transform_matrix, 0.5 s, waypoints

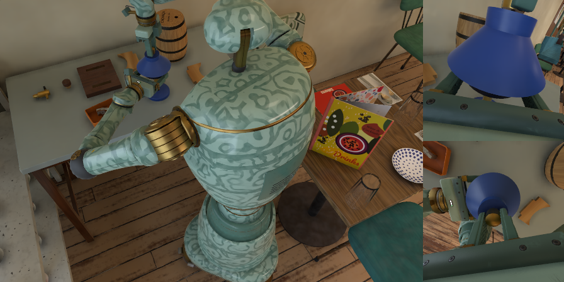R 530 18 1044, 0 0 -100, 58 -81 0, 25. L 532 18 937, 41 -91 -8, -91 -41 0, 90. Base. Camera -384 491 1850, 45 -38 -81, -63 -78 2
right matrix: 0.814 0.581 -0.003 0.530 0.581 -0.814 -0.003 0.018 -0.005 0.001 -1.000 1.044; gripper: 0.025
left matrix: 0.033 -0.913 0.406 0.532 -0.068 -0.408 -0.910 0.018 0.997 0.003 -0.076 0.937; gripper: 0.090
base: 0.000 0.000 0.000

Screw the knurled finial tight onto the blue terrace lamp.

right matrix: 0.851 -0.525 -0.002 0.532 -0.525 -0.851 -0.007 0.019 0.003 0.007 -1.000 1.043; gripper: 0.000
left matrix: 0.031 -0.914 0.406 0.531 -0.067 -0.407 -0.911 0.018 0.997 0.001 -0.074 0.938; gripper: 0.079
